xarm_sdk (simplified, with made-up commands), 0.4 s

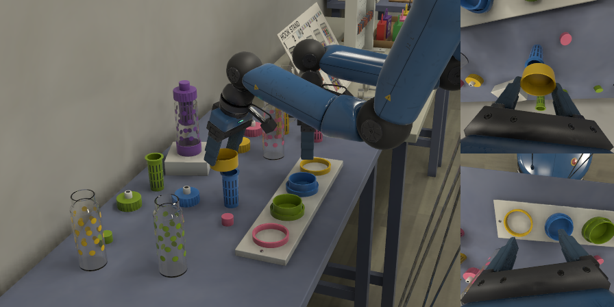R 424 -98 102, 0 0 -100, -28 96 0, 82. L 575 66 136, 32 -11 -94, 32 95 0, 63. Base. Camera 2 1284 793, 37 -82 -44, -92 -39 -4
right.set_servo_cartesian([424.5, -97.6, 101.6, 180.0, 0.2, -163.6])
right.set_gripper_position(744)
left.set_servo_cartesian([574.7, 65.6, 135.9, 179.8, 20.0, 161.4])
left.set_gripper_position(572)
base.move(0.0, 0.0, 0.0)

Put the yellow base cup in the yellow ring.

right.set_servo_cartesian([427.8, -196.6, 107.0, 180.0, 0.1, -177.7])
left.set_servo_cartesian([518.2, -17.8, 126.7, 180.0, 20.2, 150.6])
left.set_gripper_position(483)
base.move(0.1, 0.1, 0.0)
